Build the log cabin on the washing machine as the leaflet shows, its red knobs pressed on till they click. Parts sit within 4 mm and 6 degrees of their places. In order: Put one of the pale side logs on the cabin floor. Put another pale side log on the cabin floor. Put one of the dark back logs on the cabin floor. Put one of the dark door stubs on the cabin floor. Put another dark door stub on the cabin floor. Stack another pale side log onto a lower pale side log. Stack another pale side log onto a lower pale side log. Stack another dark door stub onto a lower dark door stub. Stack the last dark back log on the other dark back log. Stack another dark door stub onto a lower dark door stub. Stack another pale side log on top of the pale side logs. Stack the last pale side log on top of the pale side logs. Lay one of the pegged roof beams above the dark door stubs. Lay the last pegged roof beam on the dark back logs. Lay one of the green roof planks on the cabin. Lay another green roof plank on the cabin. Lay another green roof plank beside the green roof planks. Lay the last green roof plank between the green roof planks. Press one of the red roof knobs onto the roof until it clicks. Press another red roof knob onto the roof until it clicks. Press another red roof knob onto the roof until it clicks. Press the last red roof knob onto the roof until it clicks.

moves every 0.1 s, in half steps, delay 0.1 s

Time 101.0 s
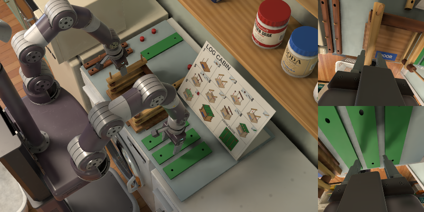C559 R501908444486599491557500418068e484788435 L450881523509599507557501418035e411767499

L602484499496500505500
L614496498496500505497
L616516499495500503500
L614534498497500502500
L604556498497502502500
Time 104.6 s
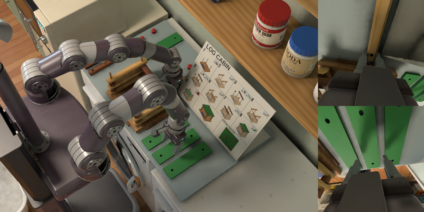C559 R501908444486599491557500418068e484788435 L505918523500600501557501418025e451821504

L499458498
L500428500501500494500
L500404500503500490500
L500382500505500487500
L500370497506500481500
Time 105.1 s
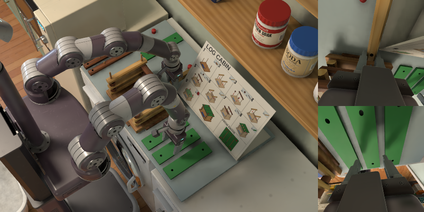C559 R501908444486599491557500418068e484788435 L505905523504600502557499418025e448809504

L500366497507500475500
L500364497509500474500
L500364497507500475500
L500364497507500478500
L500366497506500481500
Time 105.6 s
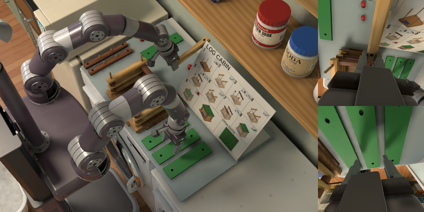C559 R501908444486599491557500418068e484788435 L505871522524597509556493418025e434781499

L498366494506500484500
L488378484502500489500
L475400471
L456438448497502500500
L437478425495502503500
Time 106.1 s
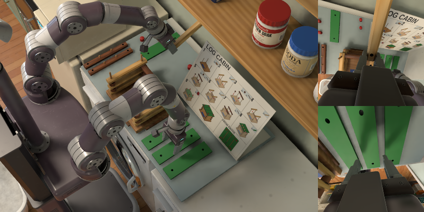C559 R501908444486599491557500418068e484788435 L503840519536593512555489417025e420765493

L422512410492502510500
L415534403490502517500
L414546402489500522500
L415550403488500525500
L413552405491500529500
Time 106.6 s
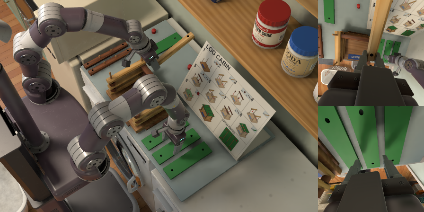C559 R501908444486599491557500418068e484788435 L485843497527596506555489417025e407758484

L414556406494502529500
L426566420496500525500
L439576438496500522500
L461576462499500516500
L480568482500500510500
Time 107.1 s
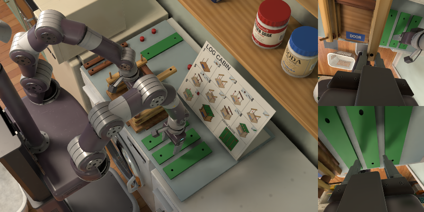C559 R501908444486599491557500418068e484788435 L466859475505600501557498418025e409760478

L492550496
L494532499
L494516499
hold
L497498500
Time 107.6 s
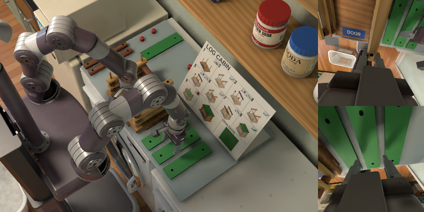C559 R501908444486599491557500418068e484788435 L464872473500600501557500418025e415765477

hold
hold
hold
L497500500
L497506500
L497510500
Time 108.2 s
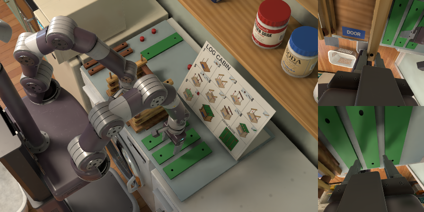C559 R501908444486599491557500418068e484788435 L464872473500600501557500418025e415765477

L498510501
L498508501
L497508500
L497506500
hold
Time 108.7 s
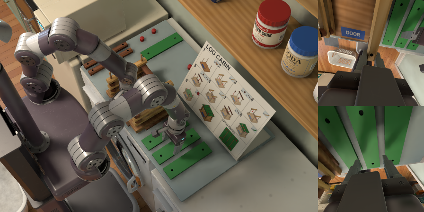C559 R501908444486599491557500418068e484788435 L464875473500600501557500418025e417766477

L497500500
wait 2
L498514501
L498530501
L497544500
L497548500
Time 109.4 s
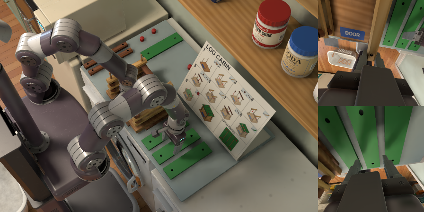C559 R501908444486599491557500418068e484788435 L464878473500600501557500418025e419768476

L497542500
L497532500
L497522500
L497516500499500498510
L498508501499500498507
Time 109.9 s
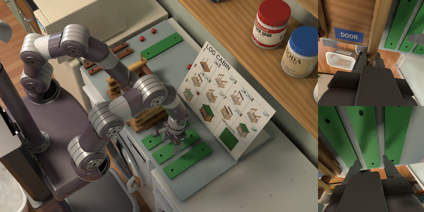C559 R501908444486599491557500418068e484788435 L464888473500600501557500418025e425774476

hold
hold
hold
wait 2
L497480500
L497460500
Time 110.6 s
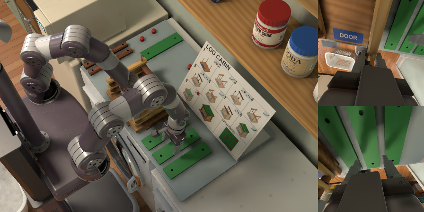C559 R501908444486599491557500418068e484788435 L464889473501600500557500418032e425775476

L498434501
L496412505502500499500
L494392516500500497500
L491382529499500496500
L486386549498500497500
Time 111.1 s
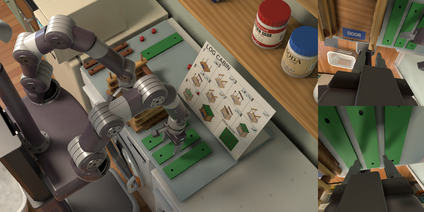C559 R501908444486599491557500418068e484788435 L463868475503600500557499418032e414764477

L481398570498500497500
L472420593500500497500
L467444609
L461470618503500500500
L460492621504500502503
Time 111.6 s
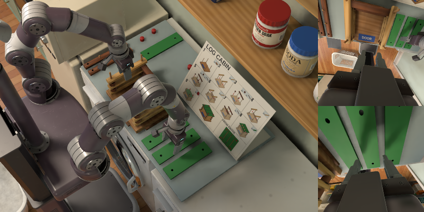C559 R501908444486599491557500418068e484788435 L457848497506600499556496417032e397755484

L458514620505500504500
L457530619506500505500
L454542616505500507500
L452554609501498509500
L452566602501498512500
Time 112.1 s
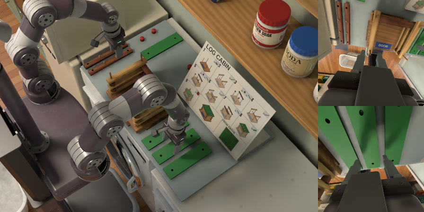C559 R501908444486599491557500418068e484788435 L446854527503600501556499417035e398757493

L449576595499500513500
L450584585498500511500
L451590576495500511500
L450600565494500512500
L449606553495500511500
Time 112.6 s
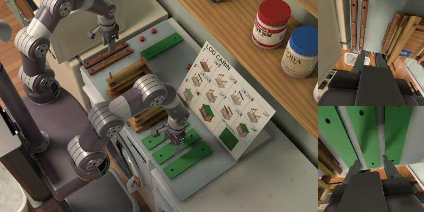C559 R501908444486599491557500418068e484788435 L434875550492600496557501418035e406767512

L452610536496500508500
L456608521495500506500
L463592507
L474572498500500503500
L485550496
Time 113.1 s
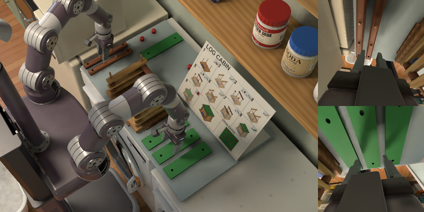C559 R501908445486599491557500418068e484788435 L424901557486599491557500418035e411785529

L493532497
L498514497
L499504498
hold
hold
L500514497
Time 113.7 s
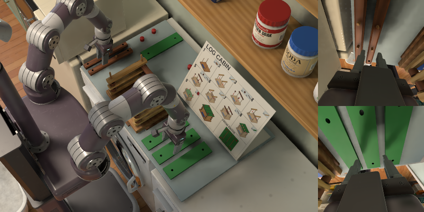C559 R501908445486599491557500418068e484788435 L423907556486599491557501418035e412791532

L502530496
L503538498
L500538497
L499530498
L499520498
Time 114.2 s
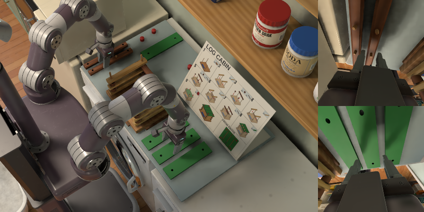C559 R501908445486599491557500418068e484788435 L424914556486599491557500418035e414797534

L499508498
hold
L499498498
L499498498500500500465
hold
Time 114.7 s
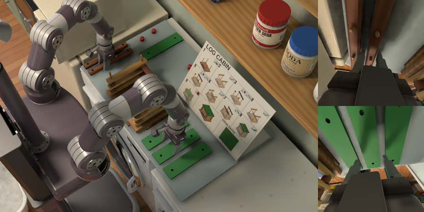C559 R501908445486599491557500418068e484788435 L424917556486599491557501418035e414799535

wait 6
L500498497
hold
hold
hold
L499480498
